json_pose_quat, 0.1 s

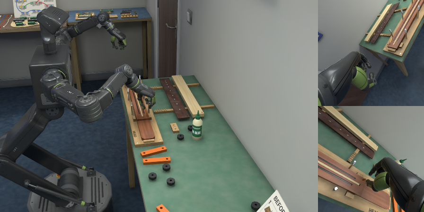R 464 -229 98, 0 0 -100, 100 2 0, 6, tips 15 32 124, 16 62 125, 7 44 74, -10 41 66, -21 39 60. L 380 413 166, 0 0 -100, -88 48 0, 6, tips 17 -32 106, 18 -62 108, 6 -44 74, -10 -40 66, -22 -39 60. Base. Camera 271 -1687 916, 15 86 -48, 99 -17 0
{"right": {"position": [0.464, -0.229, 0.098], "rotation": [0.002, 0.698, 0.716, -0.001], "gripper": 0.006, "thumb": [0.015, 0.032, 0.124], "index": [0.016, 0.062, 0.125], "middle": [0.007, 0.044, 0.074], "ring": [-0.010, 0.041, 0.066], "little": [-0.021, 0.039, 0.060]}, "left": {"position": [0.380, 0.413, 0.166], "rotation": [0.002, 0.508, -0.861, -0.002], "gripper": 0.006, "thumb": [0.017, -0.032, 0.106], "index": [0.018, -0.062, 0.108], "middle": [0.006, -0.044, 0.074], "ring": [-0.010, -0.040, 0.066], "little": [-0.022, -0.039, 0.060]}, "base": [0.000, 0.000, 0.000]}

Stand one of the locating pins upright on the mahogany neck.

{"right": {"position": [0.464, -0.222, 0.140], "rotation": [-0.008, 0.698, 0.716, 0.008], "thumb": [0.015, 0.031, 0.124], "index": [0.015, 0.061, 0.125], "middle": [0.007, 0.044, 0.075]}, "left": {"position": [0.400, 0.363, 0.167], "rotation": [-0.002, 0.578, -0.816, -0.001], "index": [0.018, -0.061, 0.108], "little": [-0.021, -0.039, 0.059]}}
